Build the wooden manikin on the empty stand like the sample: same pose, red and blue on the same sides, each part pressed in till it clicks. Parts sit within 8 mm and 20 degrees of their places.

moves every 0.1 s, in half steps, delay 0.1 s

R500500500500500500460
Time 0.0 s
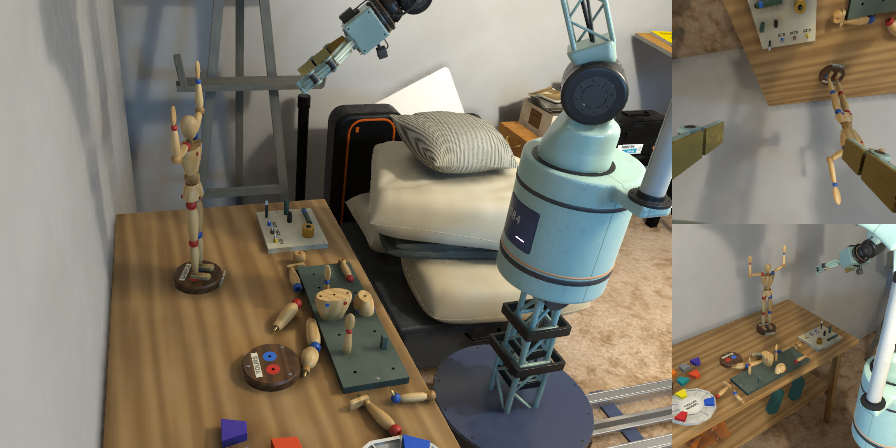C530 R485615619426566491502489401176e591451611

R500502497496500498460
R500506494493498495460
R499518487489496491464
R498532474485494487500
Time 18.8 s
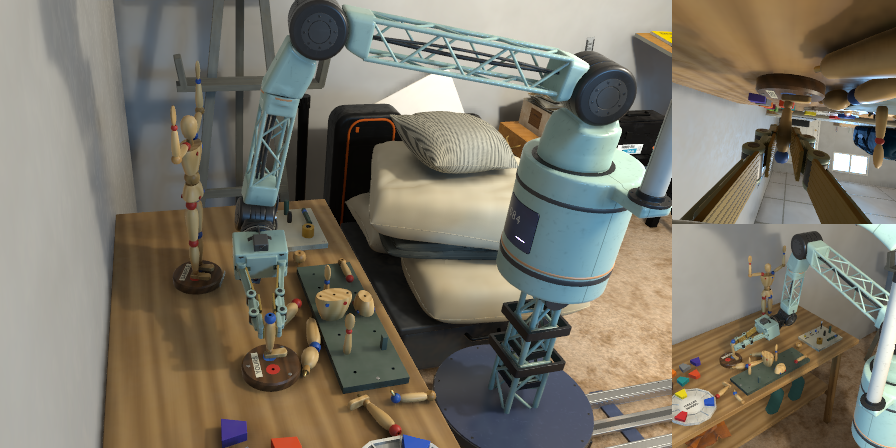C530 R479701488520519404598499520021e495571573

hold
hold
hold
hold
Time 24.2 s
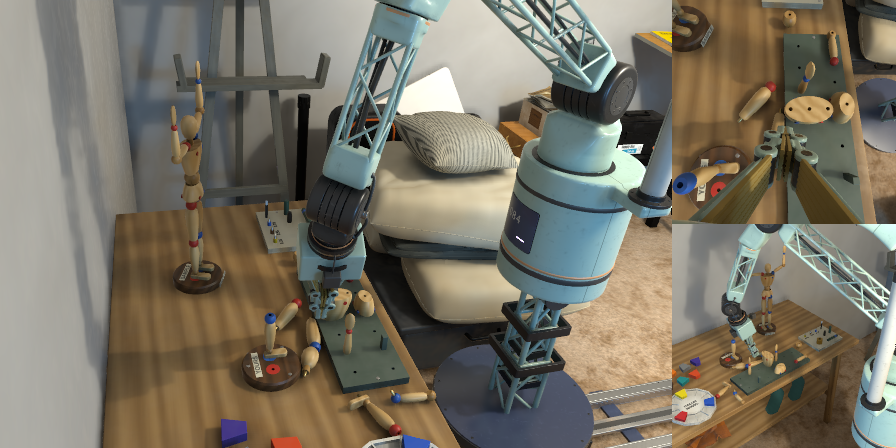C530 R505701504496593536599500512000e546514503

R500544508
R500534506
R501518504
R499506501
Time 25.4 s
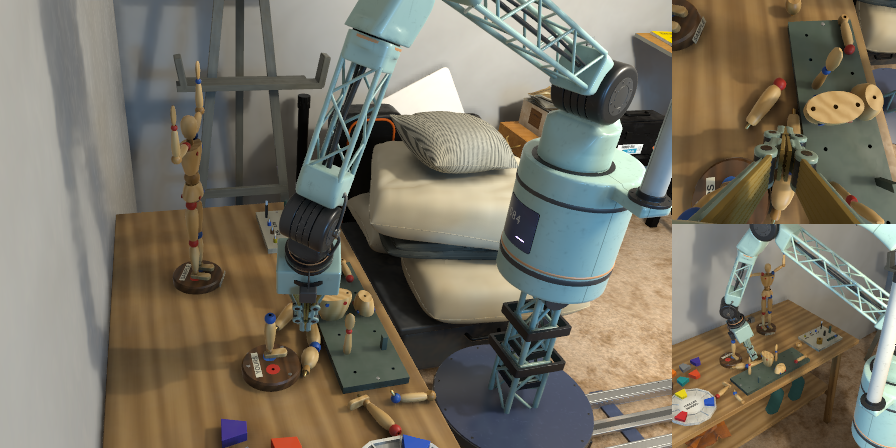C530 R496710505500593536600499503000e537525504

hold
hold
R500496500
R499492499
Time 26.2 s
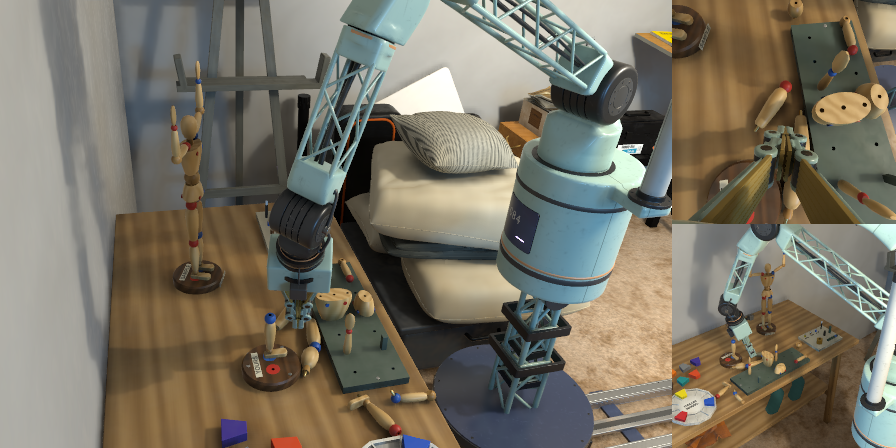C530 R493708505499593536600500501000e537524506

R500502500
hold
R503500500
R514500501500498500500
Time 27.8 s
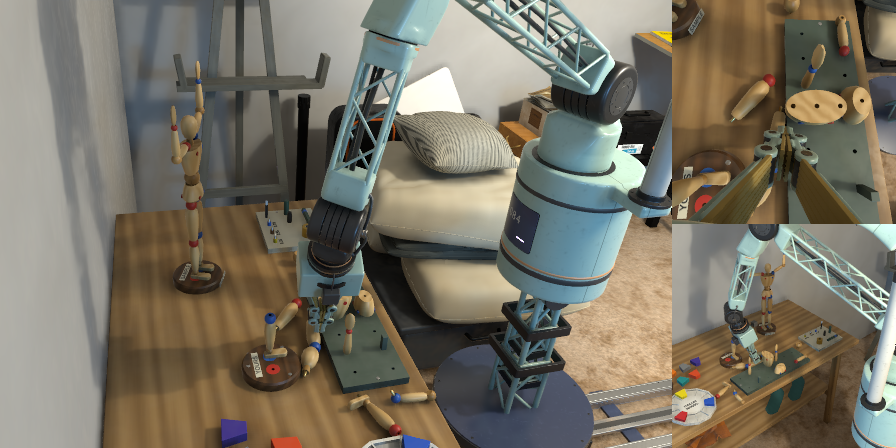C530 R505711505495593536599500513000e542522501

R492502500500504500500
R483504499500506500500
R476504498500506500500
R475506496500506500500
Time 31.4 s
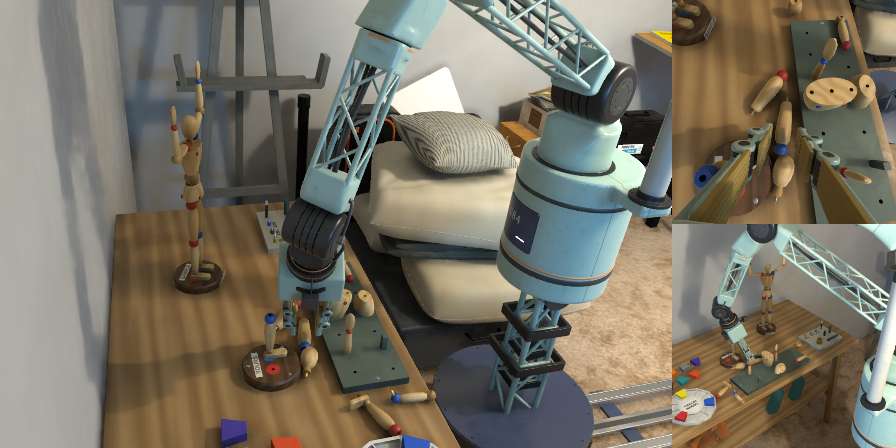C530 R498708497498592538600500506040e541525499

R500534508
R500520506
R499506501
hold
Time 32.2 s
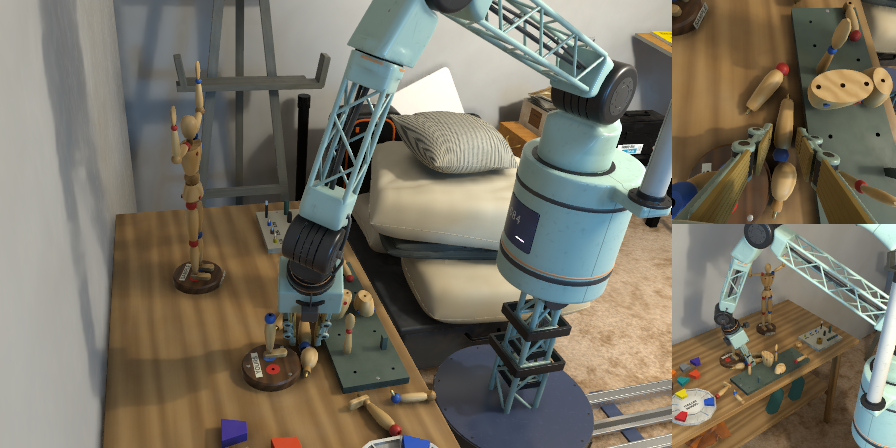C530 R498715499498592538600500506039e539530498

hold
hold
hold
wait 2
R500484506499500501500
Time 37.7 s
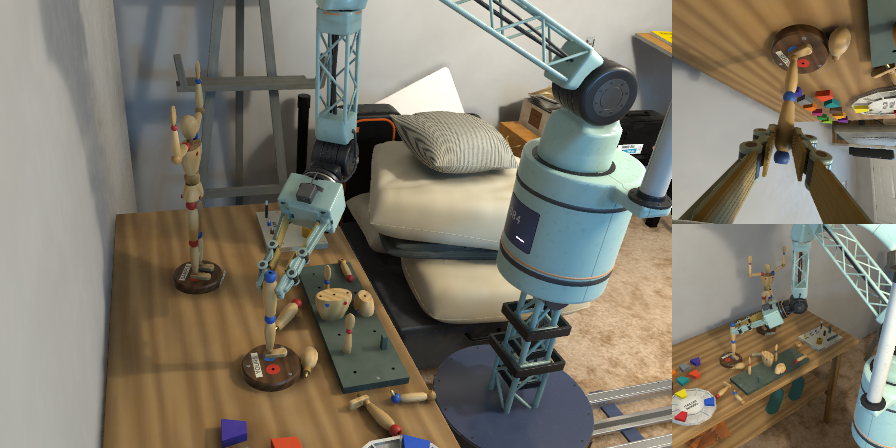C530 R481674488468543416593499464026e515520561

hold
hold
R499498501500498500517
hold
hold
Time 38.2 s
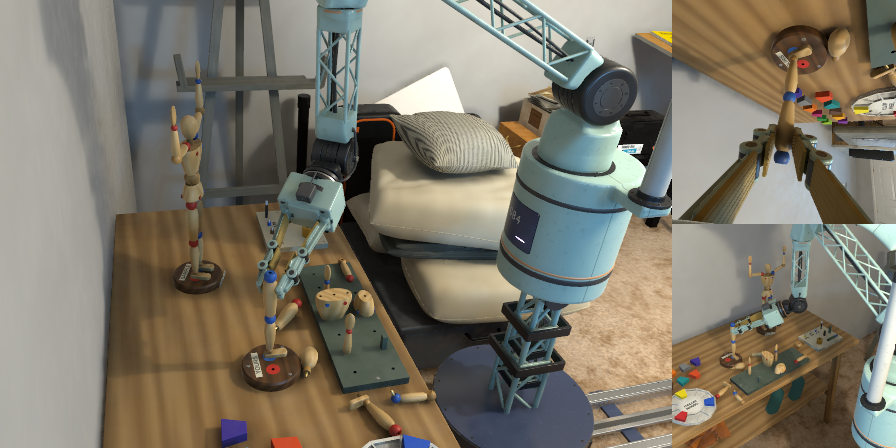C530 R481674488468544416593500464026e515519561

hold
hold
hold
hold
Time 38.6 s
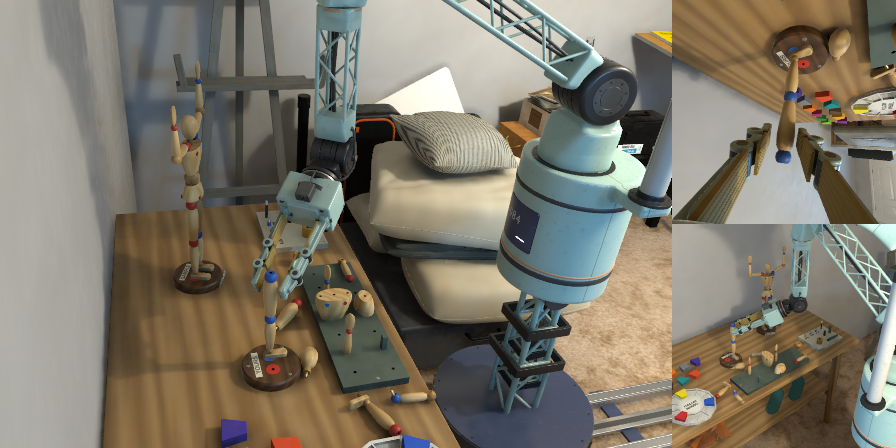C530 R481674489469544416594499465043e515519561

hold
R505484512
R509466524
R513450537504500502500
R517446539510500502500
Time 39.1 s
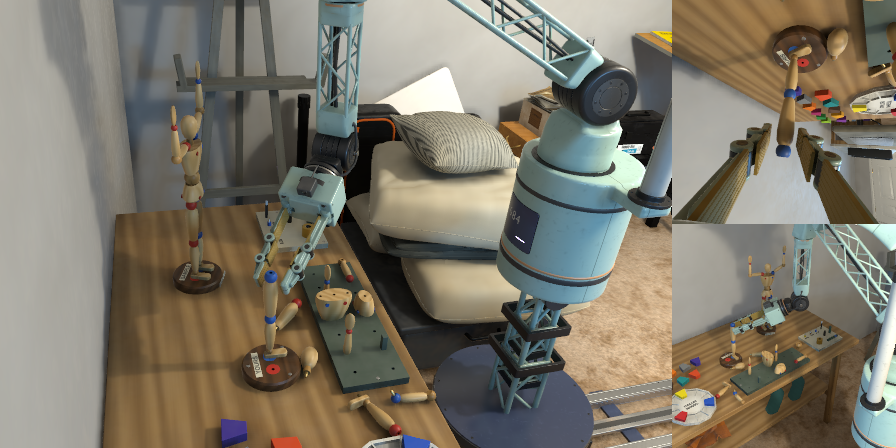C530 R482671491468544416594500465043e517516564

R527454527521496505500
R535470509532494506500
R539486489535490506500
R543496479537488504500
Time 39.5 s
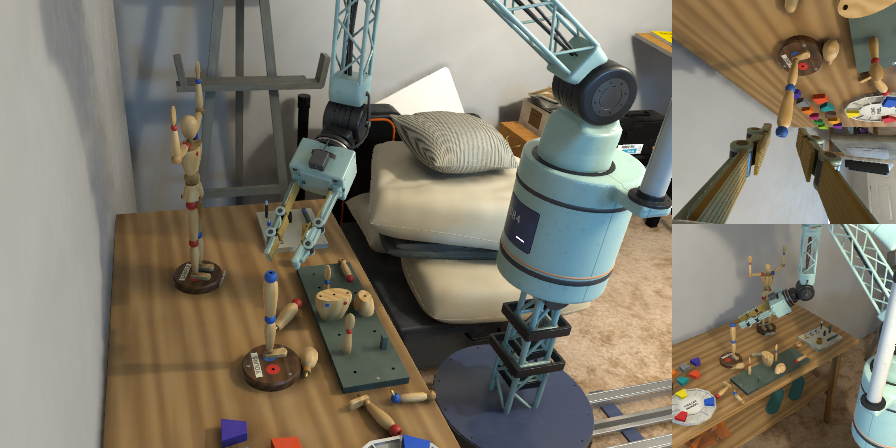C530 R487661497468554422594508467043e529498565

R542504472537486504500
R545510464537484504500
R545516461537484504500
R547518459535482506500
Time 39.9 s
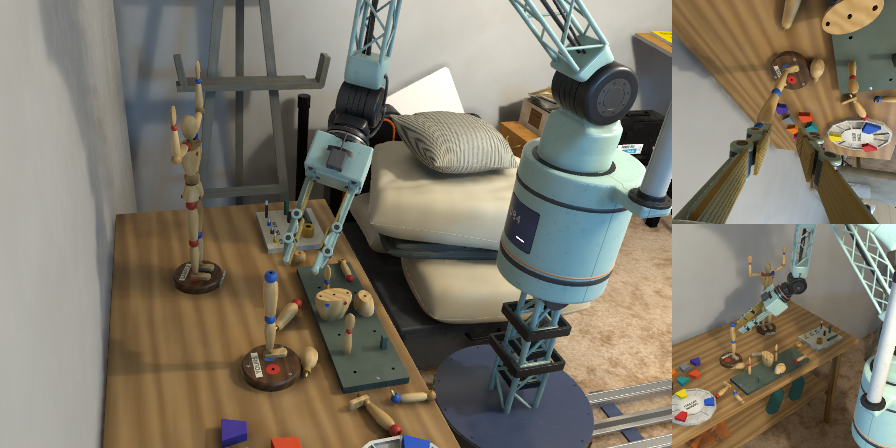C530 R496662491472571435596519480043e542486554

R547520457535482506500
R544522457534482504500
R546526452534482504500
R546528452534482504500
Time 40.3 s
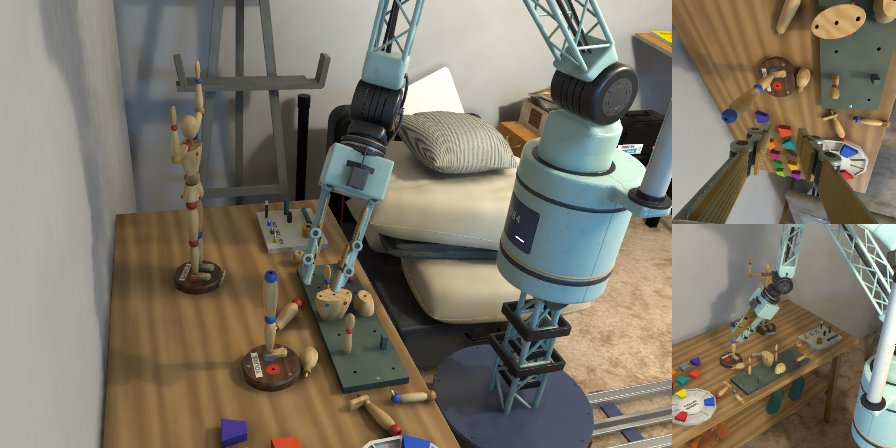C530 R506666482477584451597526499043e554482538

R547530451532480503500
R544532451532480503500
R544534451532480503500
R546536447532482503500
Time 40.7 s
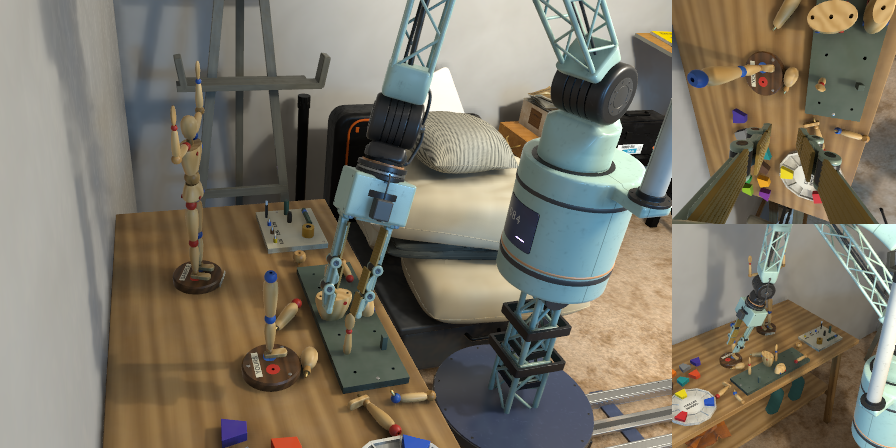C530 R516673472480593469594527519043e563482521

R542538448532482506500
R542538448531482504500
R543540449532482503500
R542542448532482503500
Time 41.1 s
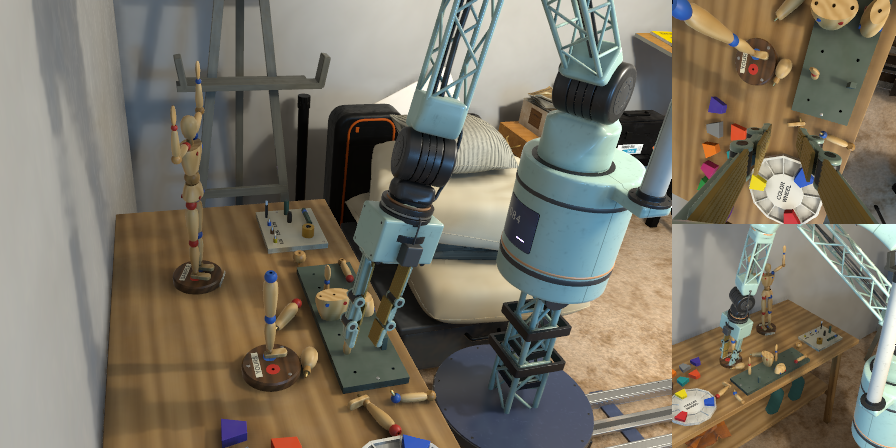C530 R526681461480597489590522538043e572489502

R540546449532484503500
R536550453532486503500
R533552459532488503500
R527554467532490503500
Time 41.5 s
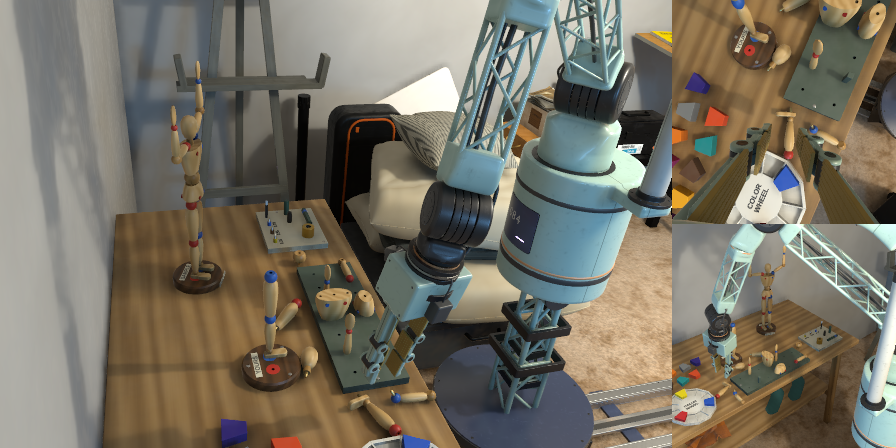C530 R535691450479597511584511554043e580502482

R516548479527492503500
R507538490518496502500
R501518499
R499506499501500501500
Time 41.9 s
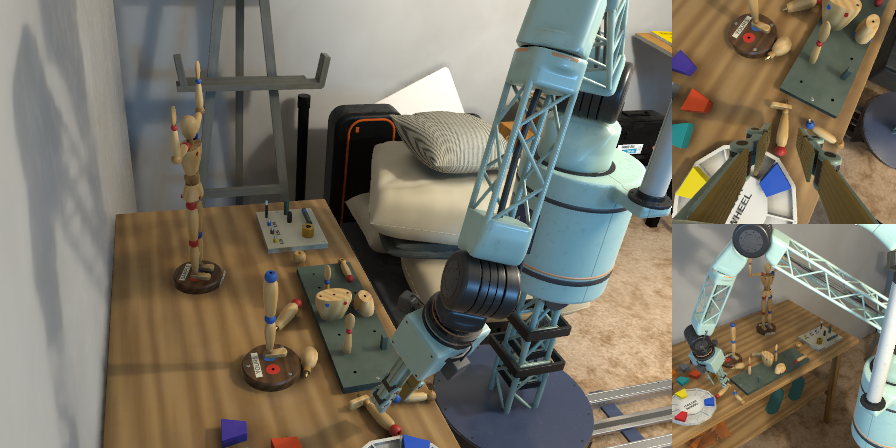C530 R539701446478593530581500559043e585518467

hold
hold
R498516504499500499497
R495534507
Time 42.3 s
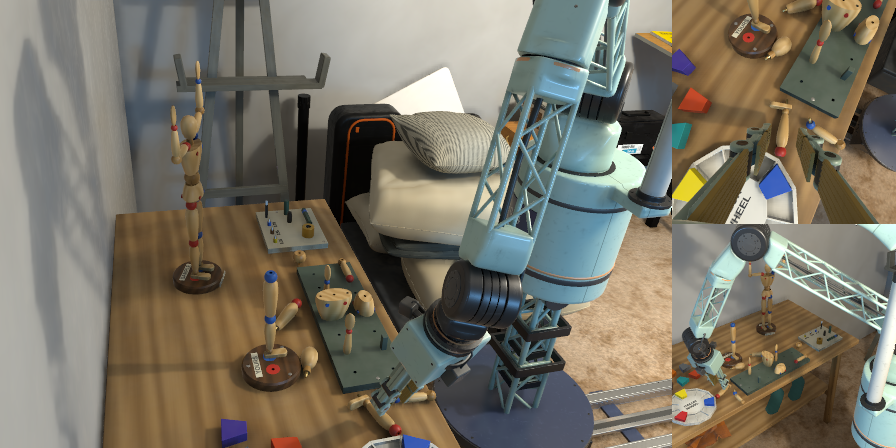C530 R539702445477592531581500559043e585519466

R491548508
R491546508
R494542508
R495536507
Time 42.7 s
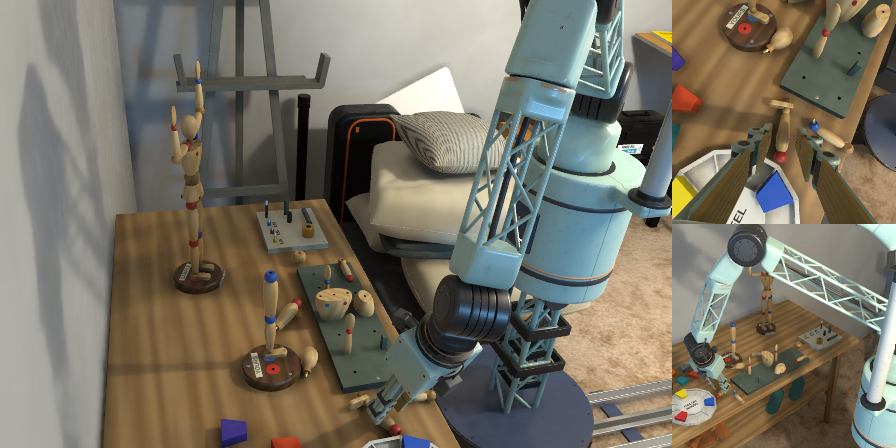C530 R537711447478592531581499559040e581526464

R498520504
hold
hold
hold
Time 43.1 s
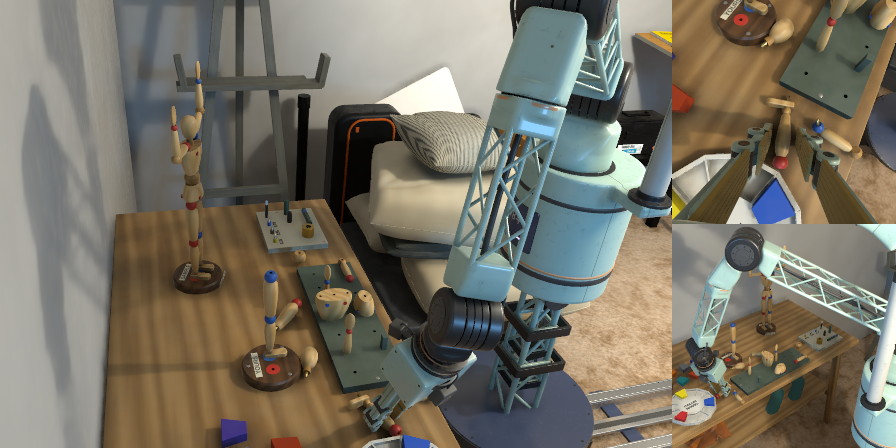C530 R537716448478592531581500559040e580530463

R500500500500500500460
hold
hold
hold
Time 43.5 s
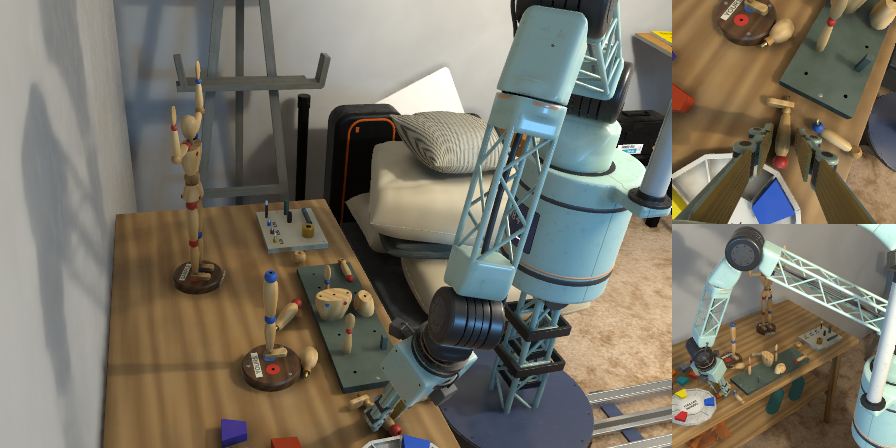C530 R537716448478592531581500559031e580529463

hold
hold
hold
hold
R500484500
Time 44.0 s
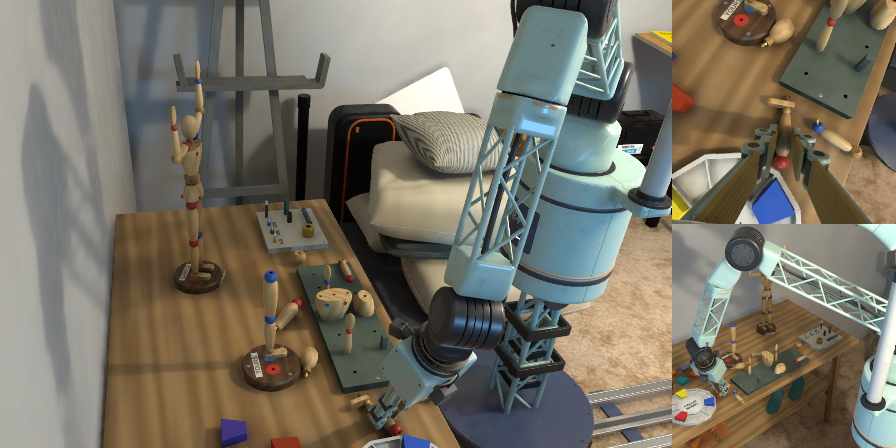C530 R537716448478592531581500559021e580529463

R499468501500504503500
R497462503498514507500
R493468501500522511500
R489472502499528514500
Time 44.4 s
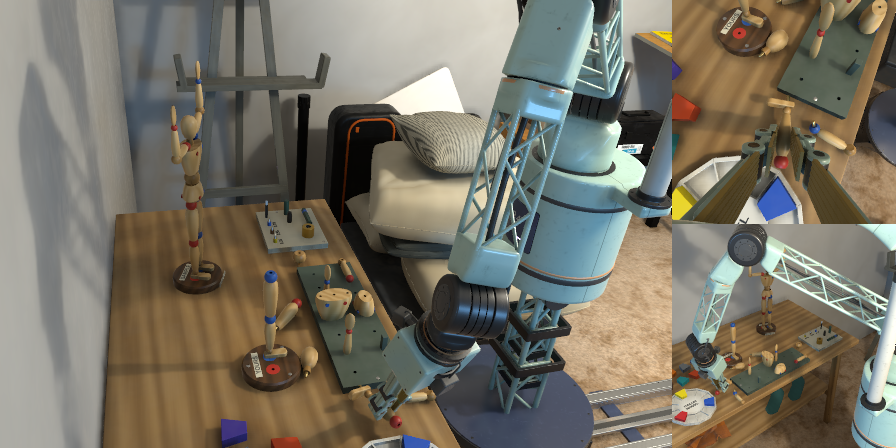C530 R536709448476592531584504554021e581525465

R487474504499532517500
R484476506499532517500
R483478508499532517500
R481482509498534518500
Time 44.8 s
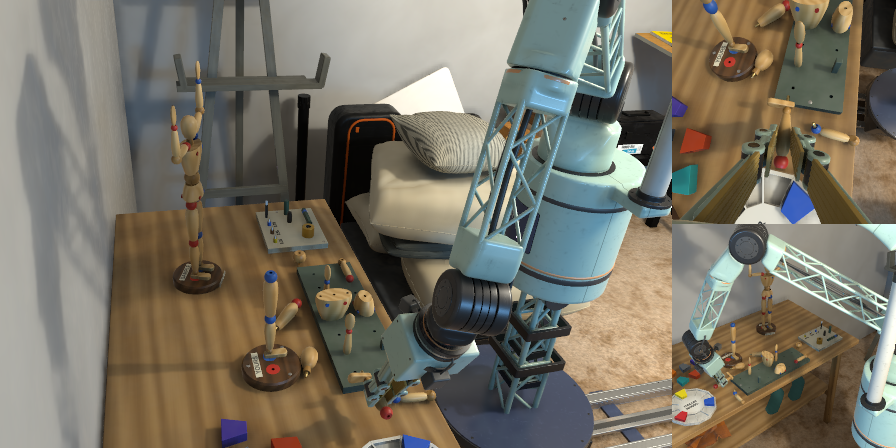C530 R533704449474590536594514532021e582523465

R481482509498532518500
R481484509498532518500
R478484509499532520500
R478486509499530520500
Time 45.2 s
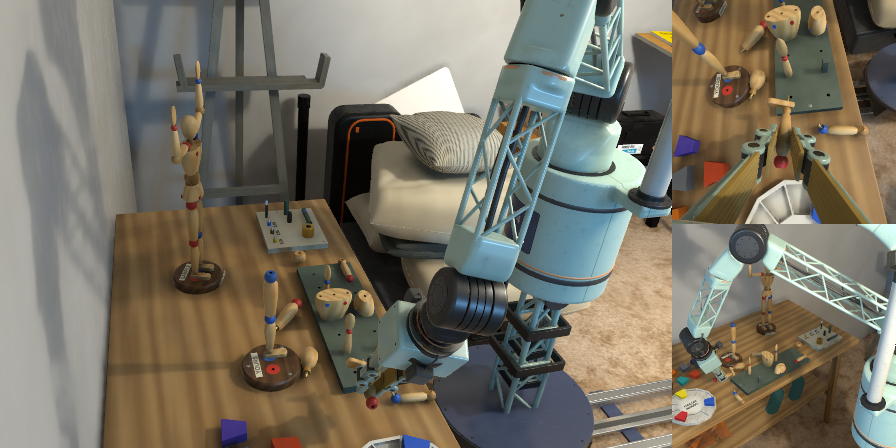C530 R529700451472587540596528507021e582522466

R478486509499530520500
R478488509498530521500
R478490509498530521500
R478488509498530521500
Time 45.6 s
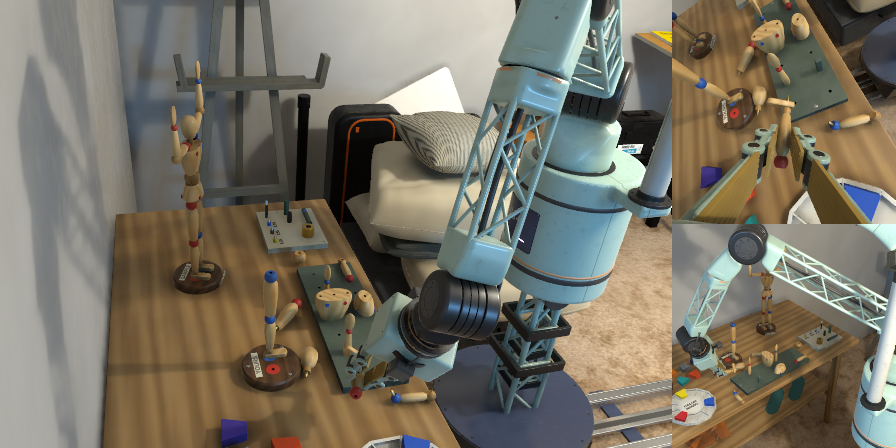C530 R524697453470584546590541484021e580524466

R478488509498530521500
R477490510498530521500
R477492510496530522500
R476490509496528522500
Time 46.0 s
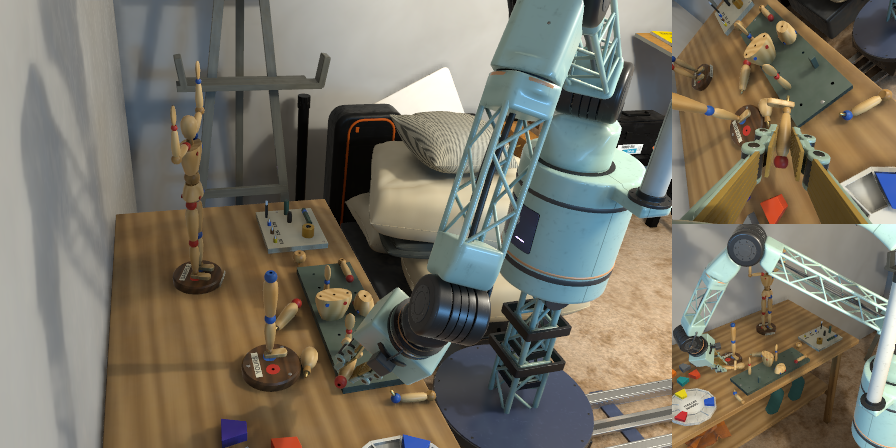C530 R519695455469580551576553463021e578526465

R477490510496528522500
R477492510496528522500
R477494510498528524500
R477494510498528524500
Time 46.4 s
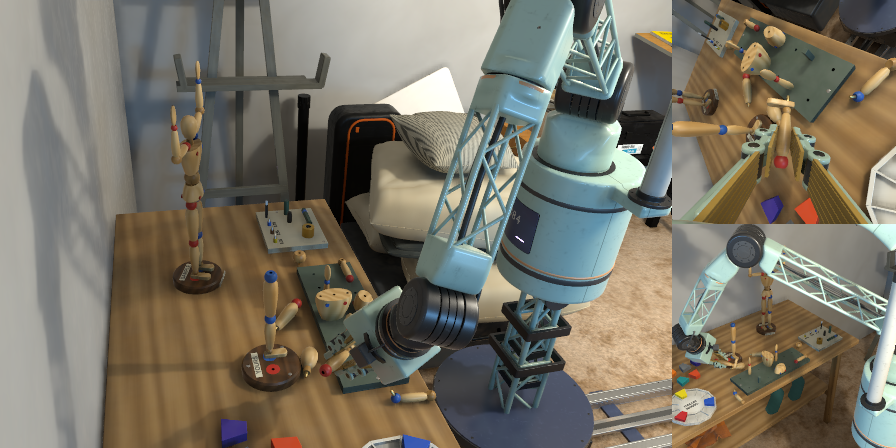C530 R514693458467577555556563446021e576528466

R477494510498528524500
R477492510498528524500
R478494509496526525500
R478496509496526525500
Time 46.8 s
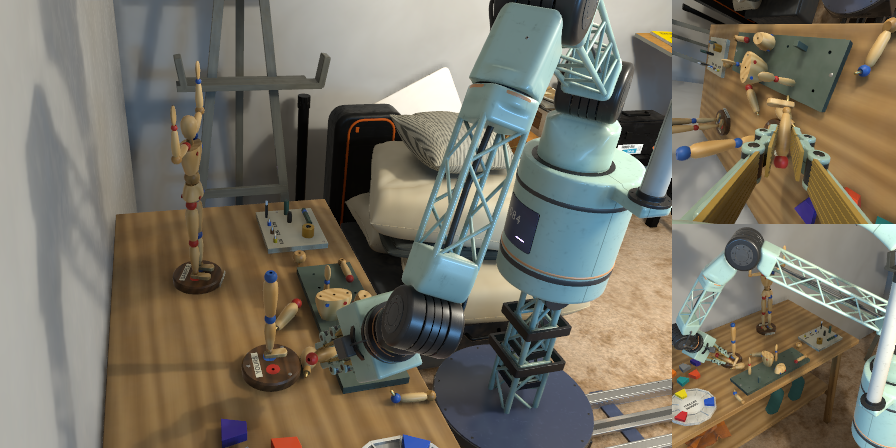C530 R509691460467573560531569434021e574532465

R477496510496526525500
R477496510496526525500
R477496510497526527500
R477496510497524527500
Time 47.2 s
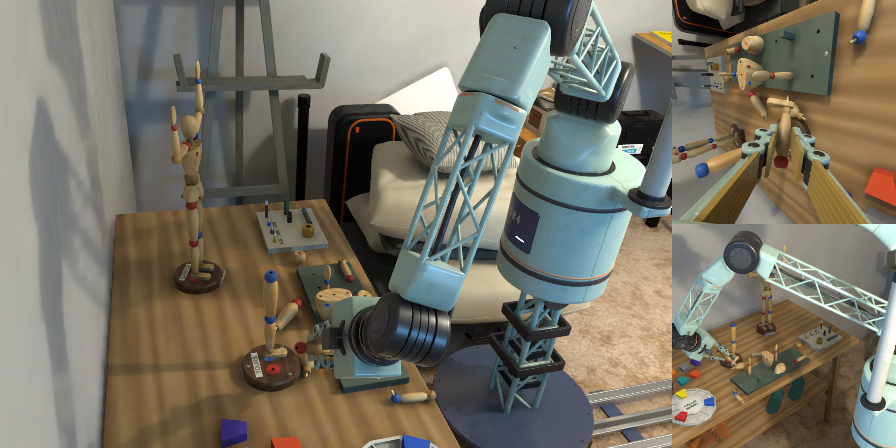C530 R504690462467569565504569428021e571536465

R477498510497524527500
R478498509497524527500
R478498509497524527500
R478498509496524528500
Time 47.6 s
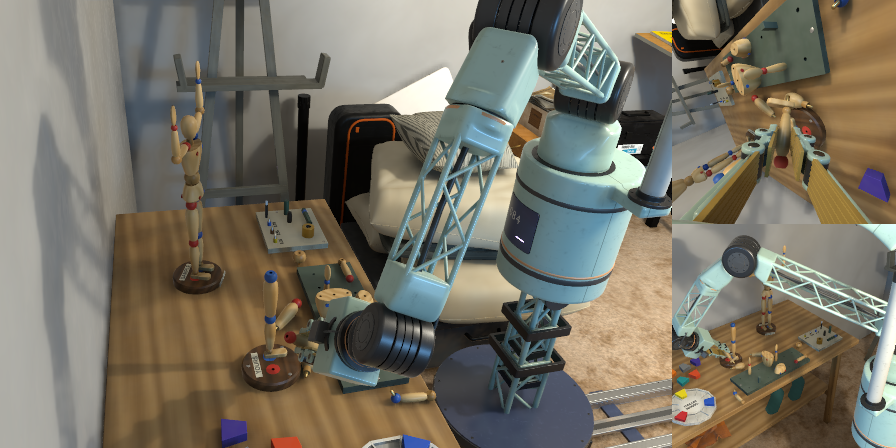C530 R499690464467564569476566428021e568541464

R478500509496524528500
R478502509496522528500
R478502509497522530500
R480500510497522530500
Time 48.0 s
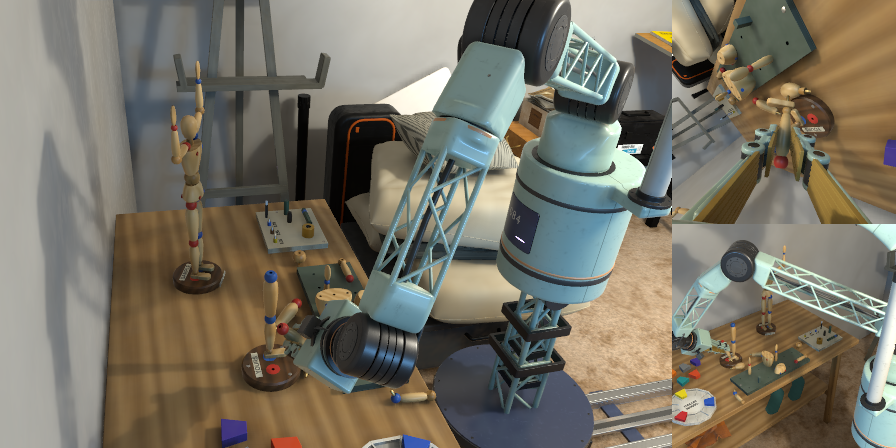C530 R495690466467560573450555433021e565546464

R481502509497522530500
R480502508497522530500
R481504506497520530500
R483506508497520530500
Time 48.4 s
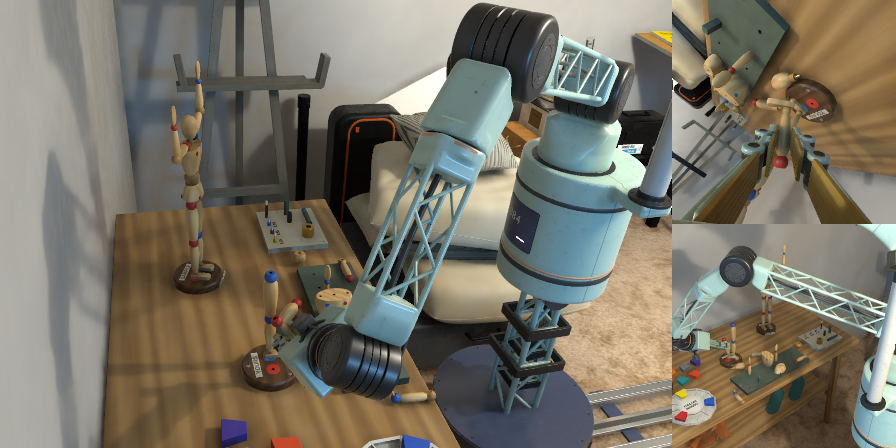C530 R490690468468555577429540443021e562552464

R484506509497520530500
R484508506497520530500
R484510506499520531500
R487512507499518531500
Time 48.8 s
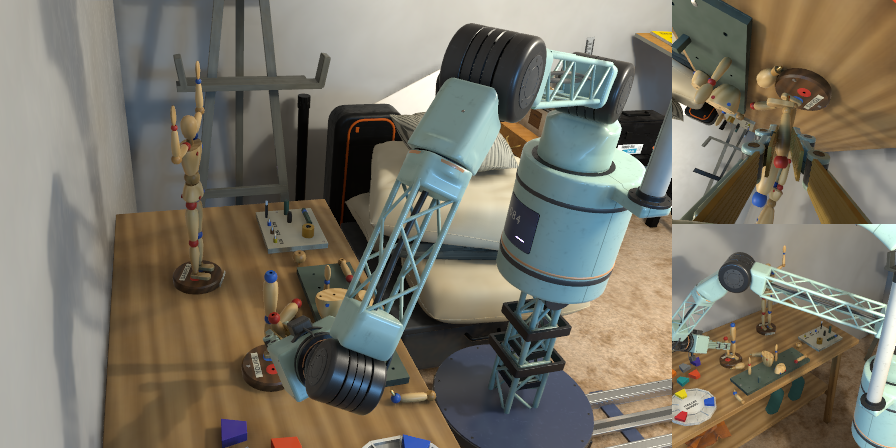C530 R487691469470550581413521455021e560560463

R491514505499516528500
R494514503499512523500
R496512501499508517500
R499508501500504511500
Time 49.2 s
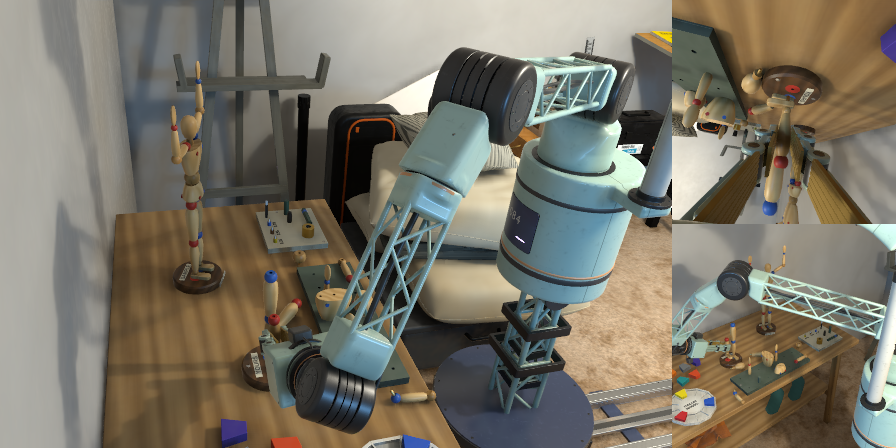C530 R485694470470545584406503465021e558568462

hold
hold
hold
R499512501
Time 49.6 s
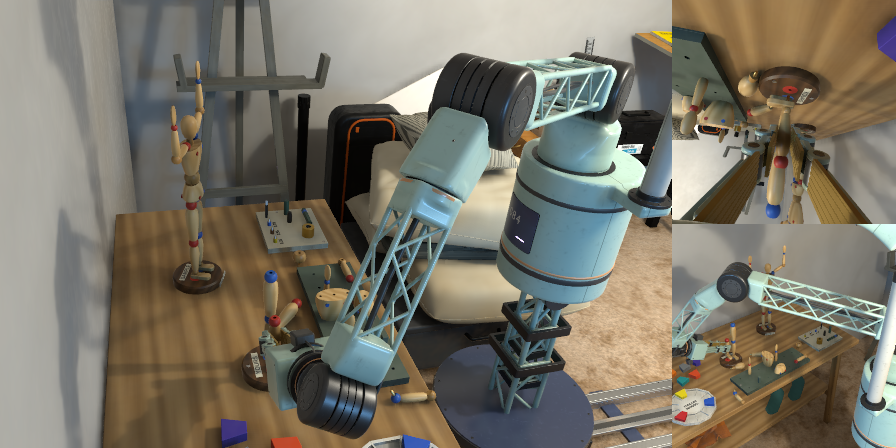C530 R485695470469544584406500466021e558570462

R497522503
R497524503501500501500
R499518501
R500516500
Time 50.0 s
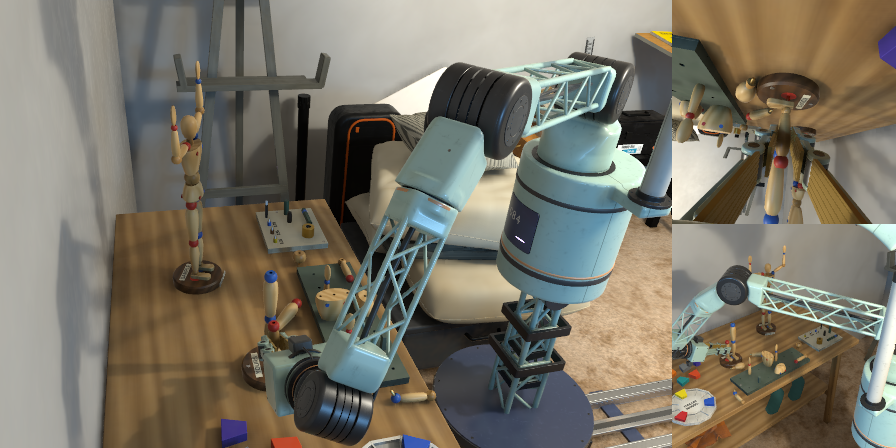C530 R484699471470544585406499467021e557573462

R500516500
R500516500
R500514503
R500518503
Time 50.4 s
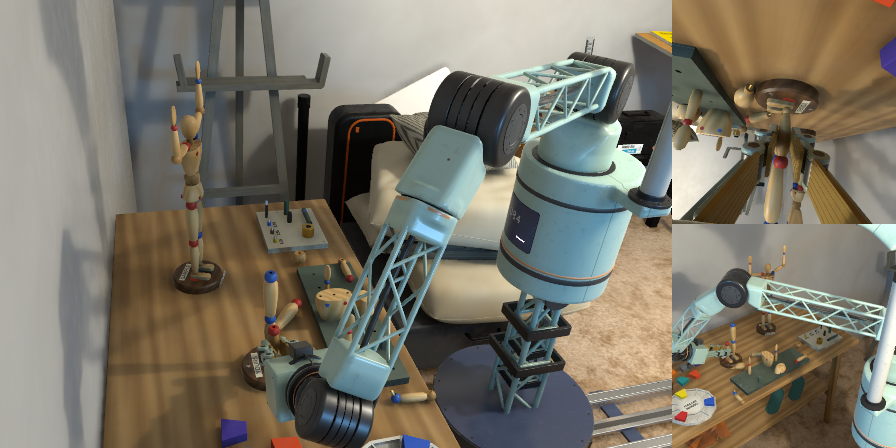C530 R484701471469543585406499466021e557576461

R500520503
hold
hold
hold
